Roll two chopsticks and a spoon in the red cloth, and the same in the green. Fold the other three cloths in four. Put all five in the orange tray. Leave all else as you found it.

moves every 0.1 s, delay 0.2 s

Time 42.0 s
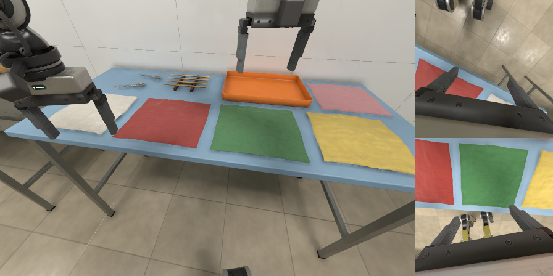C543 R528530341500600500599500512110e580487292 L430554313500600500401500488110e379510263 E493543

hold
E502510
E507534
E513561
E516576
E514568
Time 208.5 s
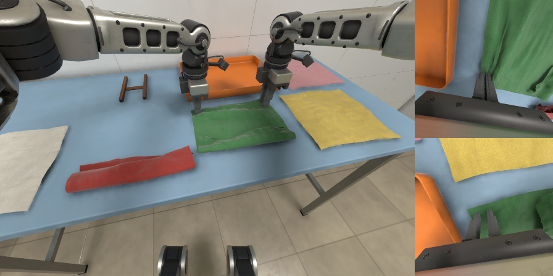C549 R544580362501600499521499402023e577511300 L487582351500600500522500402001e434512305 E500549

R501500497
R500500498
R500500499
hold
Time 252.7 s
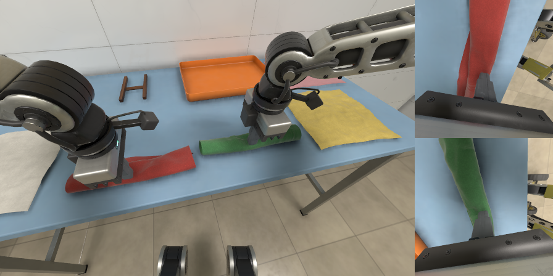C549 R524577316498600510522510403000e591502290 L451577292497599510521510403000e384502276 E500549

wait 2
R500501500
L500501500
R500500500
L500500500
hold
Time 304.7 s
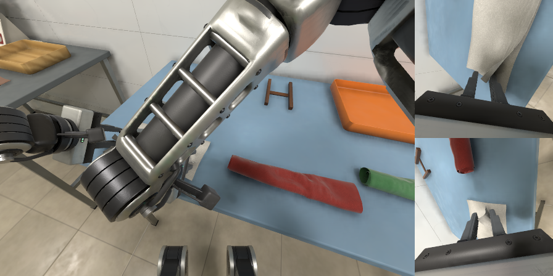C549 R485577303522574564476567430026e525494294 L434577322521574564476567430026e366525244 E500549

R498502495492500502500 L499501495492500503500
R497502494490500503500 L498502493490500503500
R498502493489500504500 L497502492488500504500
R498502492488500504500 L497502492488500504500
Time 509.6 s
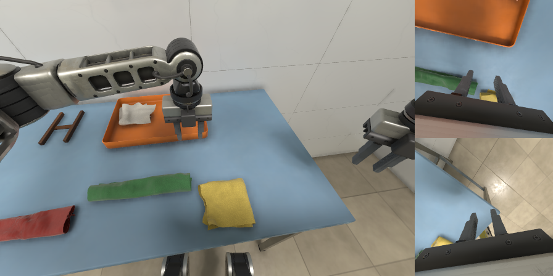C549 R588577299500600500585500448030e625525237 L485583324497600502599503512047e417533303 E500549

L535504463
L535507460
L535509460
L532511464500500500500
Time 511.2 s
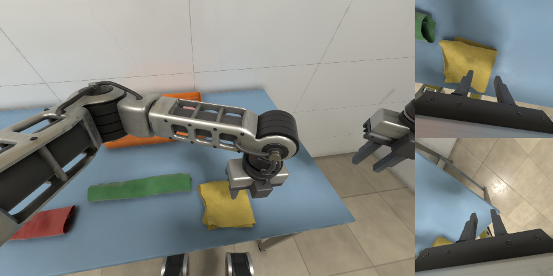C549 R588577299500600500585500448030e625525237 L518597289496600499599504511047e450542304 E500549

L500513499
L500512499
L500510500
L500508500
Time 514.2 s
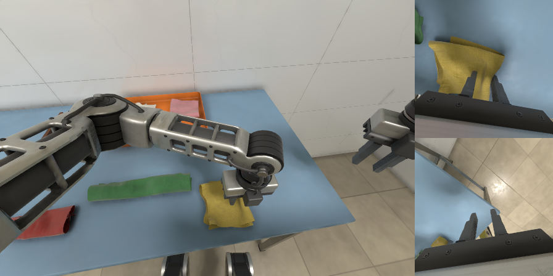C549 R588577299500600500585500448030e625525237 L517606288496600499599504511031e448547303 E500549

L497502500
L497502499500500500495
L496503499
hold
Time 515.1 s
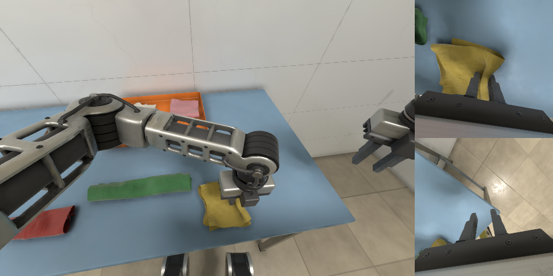C549 R588577299500600500585500448030e625525237 L515606288496600500599504511020e446547303 E500549

L498502500500500500494
L497501500
L497501500500500500494
L497501500
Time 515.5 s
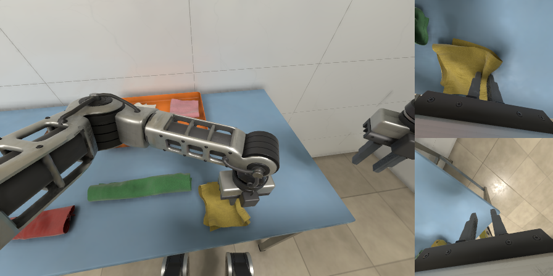C549 R588577299500600500585500448030e625525237 L515606288496600500599504511014e446547303 E500549

L497501500500500500494
L496501500
hold
L498501500
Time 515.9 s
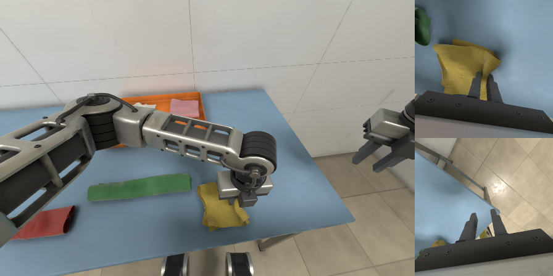C549 R588577299500600500585500448030e625525237 L514606288496600500599504511013e445547303 E500549

hold
hold
hold
L499500500
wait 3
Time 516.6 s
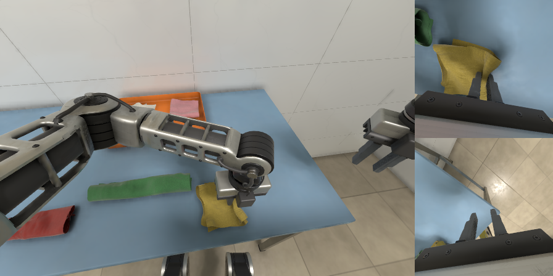C549 R588577299500600500585500448030e625525237 L513606288496600500599504511013e444547303 E500549

hold
L500499500
L500498500
L500497500
L500496500
L500495500
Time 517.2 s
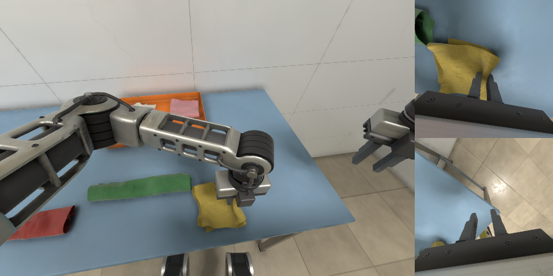C549 R588577299500600500585500448030e625525237 L513606288496600500599504511013e444546303 E500549

L499493500499500501500
L498490499
L497484499500500501500
L496478500500500502500
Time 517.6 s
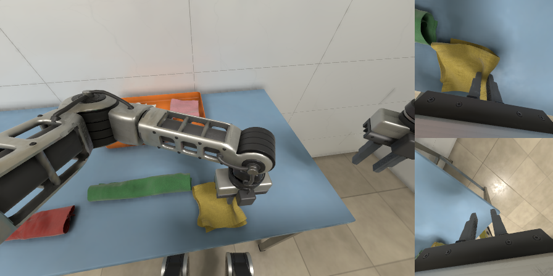C549 R588577299500600500585500448030e625525237 L512603288495600499599505511013e444545304 E500549

L496474500
L495471499
L494468501500501501500
L493465503500502500500e493475504
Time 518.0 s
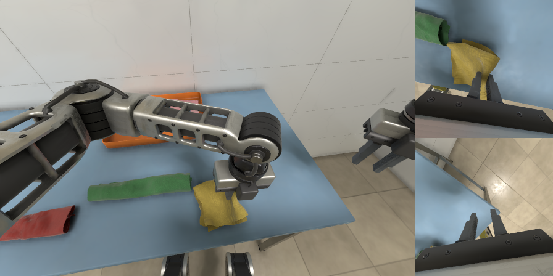C549 R588577299500600500585500448030e625525237 L511595288494600499599506511013e444541305 E500549

L491465504499502499500e491468503
Re500500499 L490467505499503499500e487472502
L488475507500507499500
L486483511501511500500
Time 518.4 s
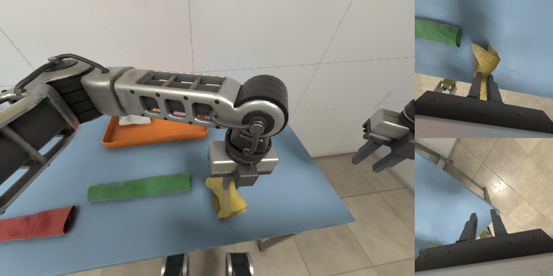C549 R587578299500600500585500448030e625525237 L508581289494600499599506509013e441531306 E500549

L483486516501514500500e478483499
L480488521502516500500e476479497
L477489526502517499500
L475491530501517499500
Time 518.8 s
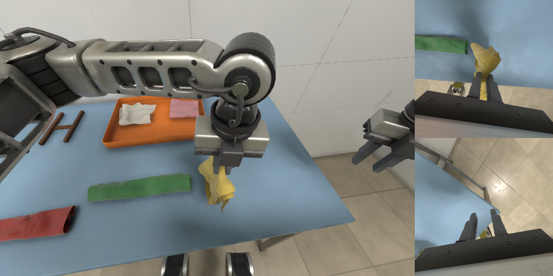C549 R588578299500600500585500448030e625525237 L502572293495600500600505494013e434524306 E500549

L474492533501517500500
L474494534502518500500
L474495534502518500500
L474497533502517500500
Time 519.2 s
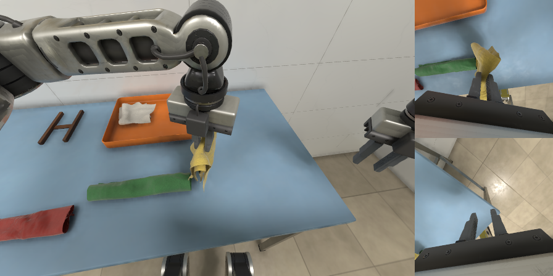C549 R588577299500600500585500448030e625525237 L490566307497600504594505466013e419520303 E500549

L475499531502517501500
L476500530503517502500
L477500530503517503500
L477500531504517503500
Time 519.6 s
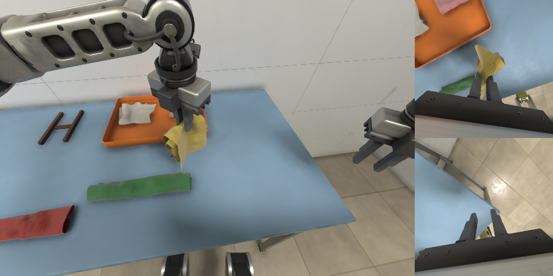C549 R588577299500600500585500448030e625525237 L479565321498600508582506444012e410520300 E500549

L476500532504517503500
L476500532504517503500
L476500532504516503500
L477500532504516503500
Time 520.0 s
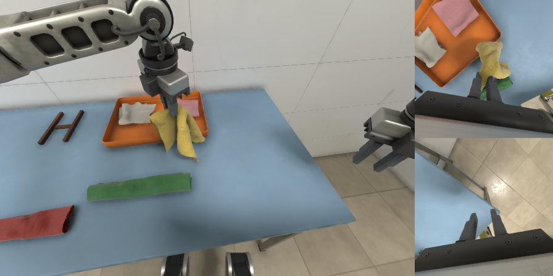C549 R588577299500600500585500448030e625525237 L470565333496599513568512428012e406521298 E500549

L477500533503517503500
L477500532503517503500
L482500525503513502492
L487500517503509502500
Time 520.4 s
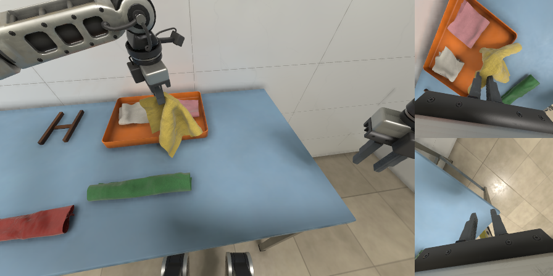C549 R588577299500600500585500448030e625525237 L460565347496598519548518414011e403521297 E500549

L494500509502505501496
L498500503500501501497
L500499500500500500500
L501499500
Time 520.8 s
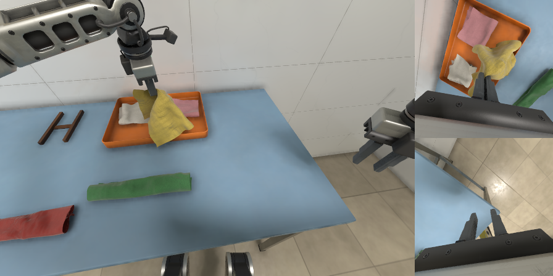C549 R588577299500600500585500448030e625525237 L454565355496597523534523409003e402521296 E500549

hold
hold
hold
hold
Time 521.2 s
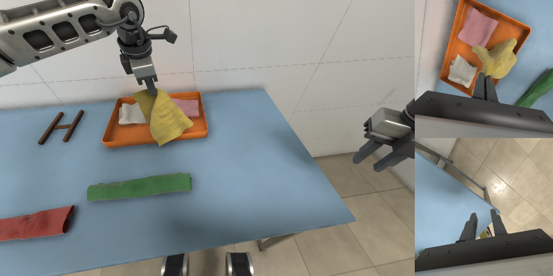C549 R588577299500600500585500448030e625525237 L454565355496597523534523409002e402521296 E500549

hold
hold
hold
hold
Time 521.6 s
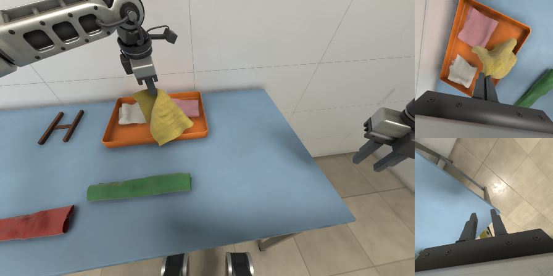C549 R588577299500600500585500448030e625525237 L454565355496597523534523409002e402521296 E500549

hold
hold
L500492499499500500500
L501484498497500500500
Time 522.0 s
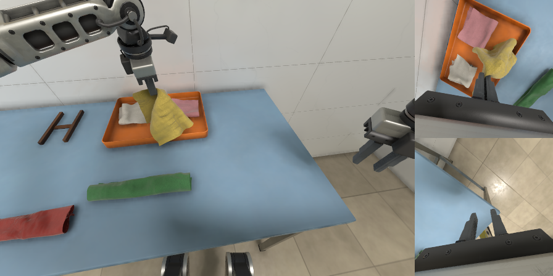C549 R588577299500600500585500448030e625525237 L454565355496597523534523409002e402521296 E500549

L503476496496500499500
L505473495496500499500
L508475493496500499500
L511479490495500500500
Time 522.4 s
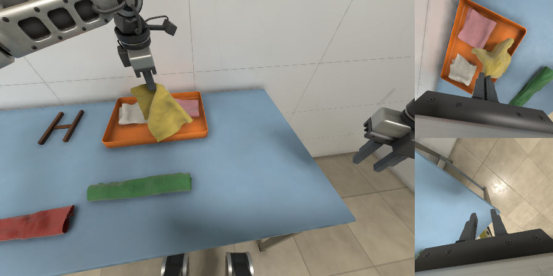C549 R588577299500600500585500448030e625525237 L455559354497598519534519408002e403518297 E500549

L516484488496499500500
L522486486497498499500
L530489483497498499500e515490505
L536490481497499499500e519484505
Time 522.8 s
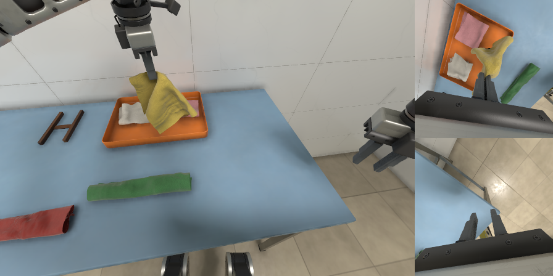C549 R588577299500600500585500448030e625525237 L460550350497599513535513407002e408514298 E500549

L540491479497499500500e523482505
L542493479497498500500e528486506
L542495479497498499500
L540497480497498499500
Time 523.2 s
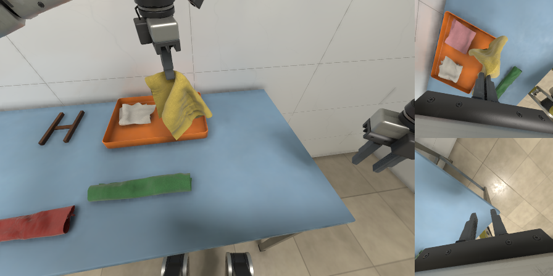C549 R588578299500600500585500448030e625525237 L474546342498600509537509408002e416508300 E500549

L538499481498499499500
L537500482498500499500
L536500482498500499500
L536500482498500499500
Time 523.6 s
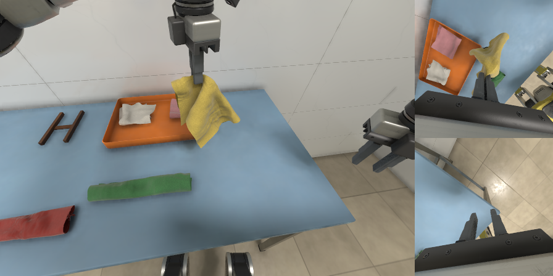C549 R588577299500600500585500448030e625525237 L491544334498600505540505408002e428506303 E500549

L536500482498500500500
L535500483498500500500
L529500486
L520500490499500499500
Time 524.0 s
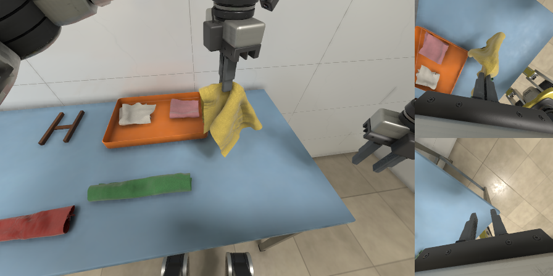C549 R588577299500600500585500448030e625525237 L507544326499600502540502408002e440505303 E500549

L509499495
L503500499
hold
hold
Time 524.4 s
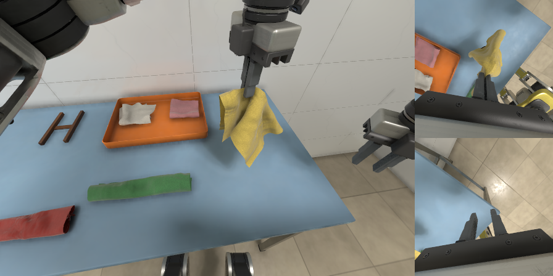C549 R588577299500600500585500448030e625525237 L516544321499600500540501408002e448504303 E500549

hold
hold
hold
hold
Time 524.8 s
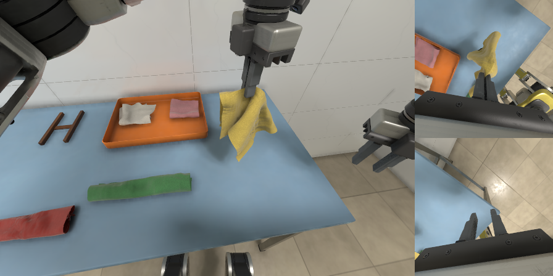C549 R588577299500600500585500448030e625525237 L516544321500600500540500408002e448504303 E500549

hold
hold
hold
hold
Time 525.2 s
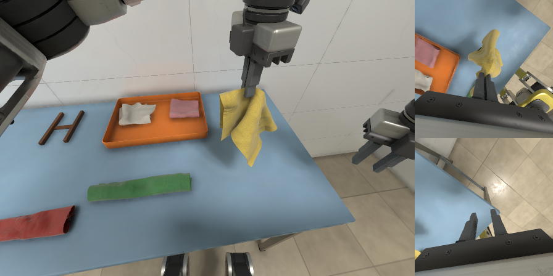C549 R588577299500600500585500448030e625525237 L516544321500600500540500408002e448504303 E500549

hold
hold
hold
hold
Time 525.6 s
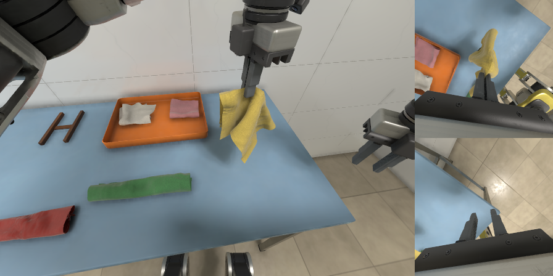C549 R588577299500600500585500448030e625525237 L516544321500600500540500408002e448504303 E500549

hold
hold
hold
hold
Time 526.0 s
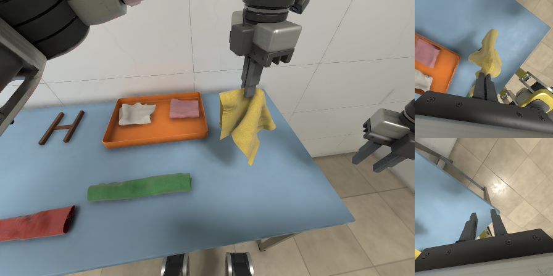C549 R588577299500600500585500448030e625525237 L516544321500600500540501408002e448504303 E500549

hold
hold
hold
hold
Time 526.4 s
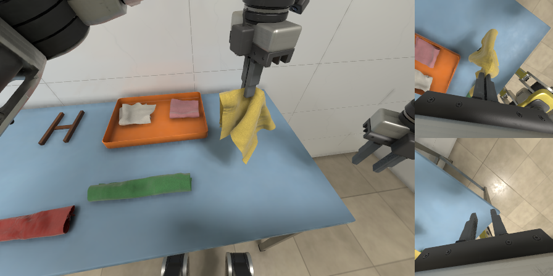C549 R588577299500600500585500448030e625525237 L516544321500600500540501408002e448504303 E500549

hold
hold
hold
hold
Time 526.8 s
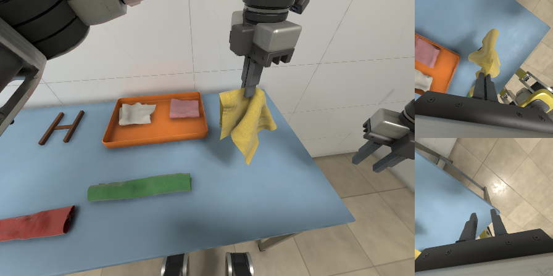C549 R588577299500600500585500448030e625525237 L516544321500600500540501408002e448504303 E500549

hold
hold
hold
hold
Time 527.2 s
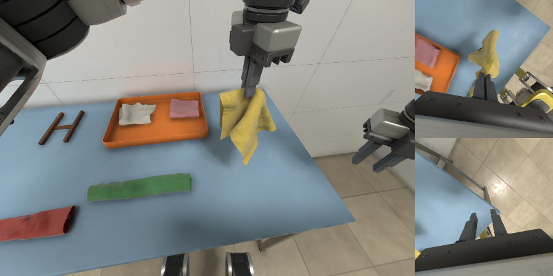C549 R588577299500600500585500448030e625525237 L516544321500600500540501408002e448504303 E500549

hold
hold
hold
R499499501500501502500 L498499500500497500500
R498498503499503503500 L495499499500493500500
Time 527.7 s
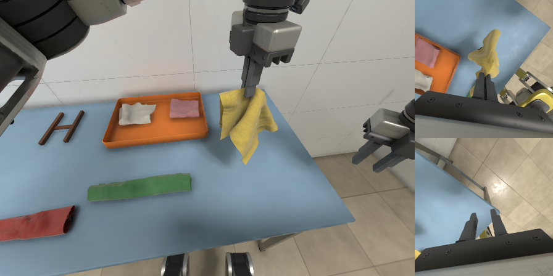C549 R588577299500600500585500448030e625525237 L516544321500600500540501408002e448504303 E500549

R497498505498504505500 L493498499500488500500
R496497506497505506500 L492498499500486500500
R496497505497506506500 L492498499500485500500
R495497505497506506500 L491498499499484500500
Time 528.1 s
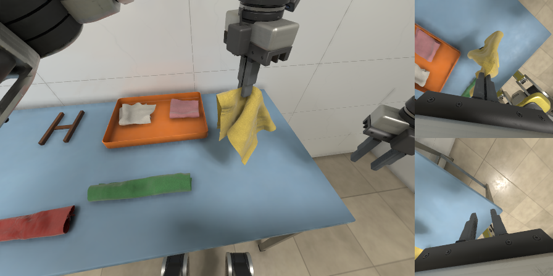C549 R587577300495600498583503444030e625525238 L514544321500600500551501414002e446504303 E500549

R494497505497506506500 L491498498499484500500
R494497505498505506500 L491499498500485500500
R493497505498505506500 L492499499500485500500
R492498505497506507500 L492498499500484501500
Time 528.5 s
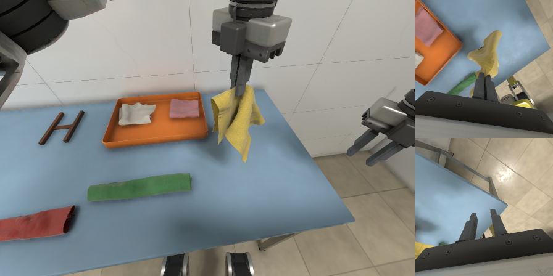C549 R584575303484599494576509436030e625525241 L510543320500600500571500430002e441503303 E500549

R492498505497506507500 L491498499500484501500
R492497504497506506500 L491498498500485500500
R491497504497505506500 L491498498500485500500
R491498504498506506500 L491499499500485500500
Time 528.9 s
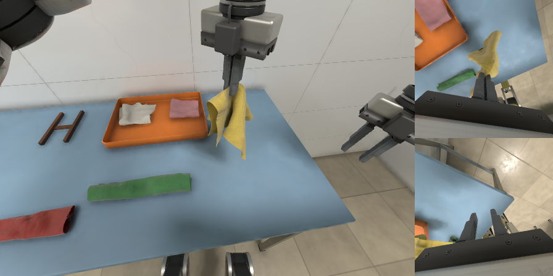C549 R581574304475597492570512430030e624524243 L507542320499600500584501446002e439502303 E500549

R491498504498506506500 L492499499500484500500
R491497504497506507500 L492498499500484500500
R490498504497505507500 L492498499500485500500
R490498504497505506500 L491499499500485500500
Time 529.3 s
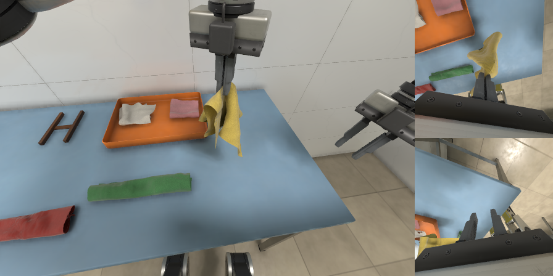C549 R577573306466594491563516424030e624524244 L503542319499600500594500467002e435501302 E500549

R489498504498506506500 L491499498500485500500
R489498505498506506500 L491499498500484500500
R489498504497506506500 L492499499500484500500
R489498504497505507497 L492499499500485500500
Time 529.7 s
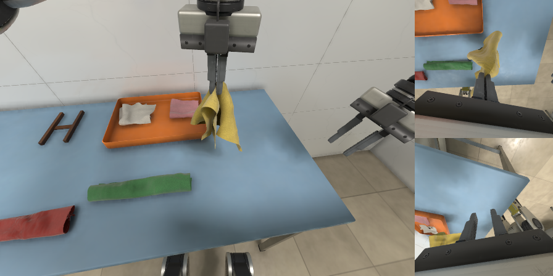C549 R572572308455589491553518417030e624524246 L499541319500600500600500493002e430500301 E500549

R489498504497505507500 L491499499500485500500
R489498504497506506500 L491499498500485500500
R488499505497505506500 L492499499500484500500
R488499505497504507500 L492499499500484500500
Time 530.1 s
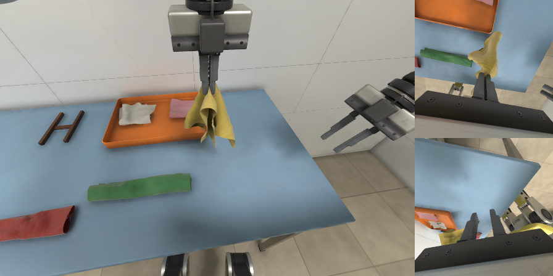C549 R567571310446584491544519412027e623525248 L495541318500600500599500516002e426499300 E500549

R488499504497503507500 L491499499499485500500
R487499503496503507500 L491499498499485500500
R486498503496502507500 L491499498500485500500
R485498504496502507500 L492499499500485501500
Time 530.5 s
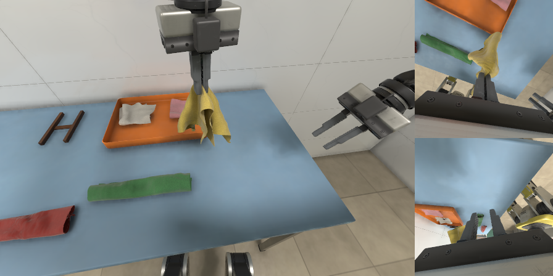C549 R563571312438578490539519410027e623525250 L492540318500600499594500535002e423498299 E500549

R484499503496502507500 L492499499500484500500
R484499503495503507500 L492499499500484500500
R483498503496503507500e499500508 L491500499500485500500
R482499502496502507500e498500508 L491500499500485500500
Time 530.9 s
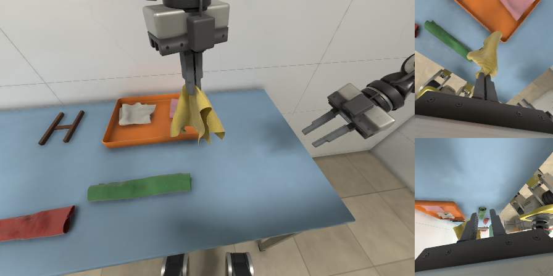C549 R556570313430571487534517407027e622526253 L488540317500600499583500556002e420497298 E500549

R481499502496502508500e498500509 L491499498500484500500
R481499502496502508500 L491499499500484500500
R481499502496502507500 L492499499500485500500
R480499502495502507500 L492500499500485500500
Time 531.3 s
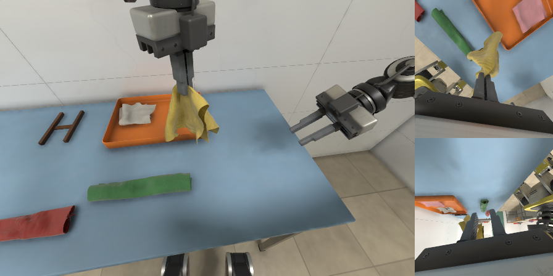C549 R548570314422561486529514405027e621526257 L484540317500600499567500574002e416496296 E500549

R479499501495503507500 L491500498500485500500
R479499501496503507500 L491499498500484500500
R478499501496502507500 L492499499500484500500
R477499501496502507500 L492499499500485500500
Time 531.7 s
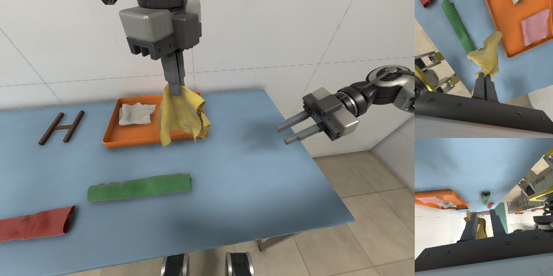C549 R539569315416552485524510403027e619528260 L480540316500600500549500587002e413495294 E500549

R477499501496502507500 L491500499499485500500
R477499501496503507500 L491500499499485500500e493495494
R477499501496503508500 L492500499500484501500
R476500501496502508500 L492499498500484501500
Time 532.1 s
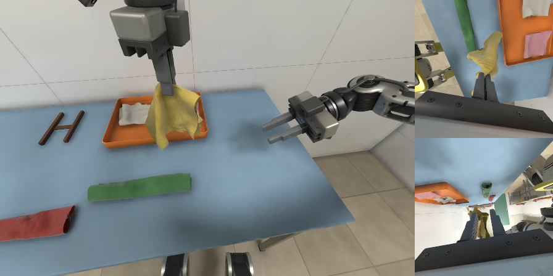C549 R530569315411542484520507402027e617530264 L477540316501600499528501596002e409494292 E500549

R476500501496502507500 L491500498500485500500
R476499501496502507500 L491500499500486500500
R481499500496502505500 L493500499500488500500
R487500500497502504500e496502506 L496500499500492500500
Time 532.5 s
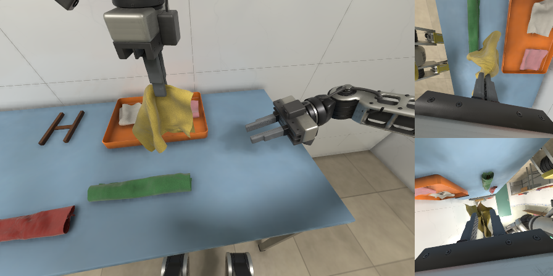C549 R519569316406531485516502401027e615533269 L473540315500600499505501600002e406492290 E500549

R493500500 L498500500500496500500
hold
hold
hold
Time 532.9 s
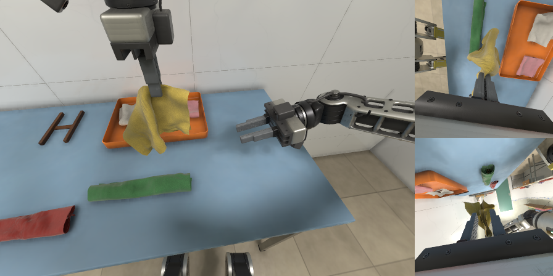C549 R514569316404526486514500401027e613535271 L472540315500600499494501600002e405492288 E500549

hold
hold
hold
hold
